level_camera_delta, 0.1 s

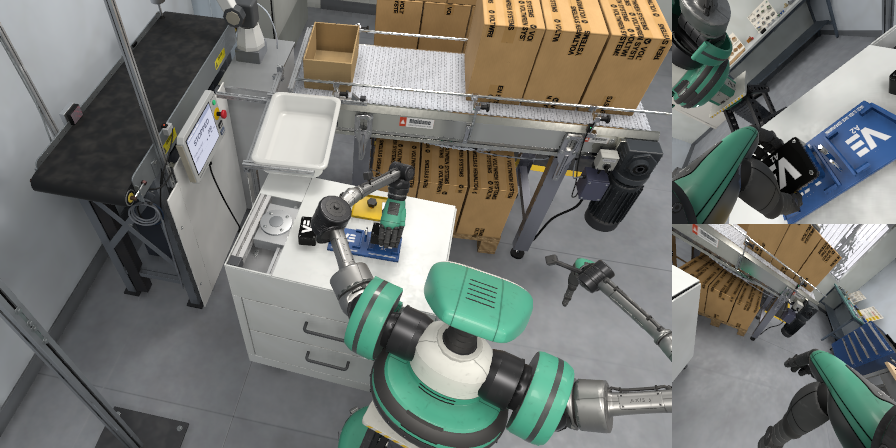R 657 1233 792, 0 100 0, 49 0 87, 96, tips 15 -12 123, 21 106 124, 4 106 125, -13 107 122, -28 104 102. L 175 1364 1069, -1 100 0, 24 0 97, 56, tips 15 -10 124, 21 -81 125, 4 -81 125, -13 -81 121, -27 -88 109. Base. Camera 1433, 1 77 63, 100 -1 0

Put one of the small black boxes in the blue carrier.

R500500500 L500501500502500499485t501480498i500509499m500506499r500503500l499499500 B500500500
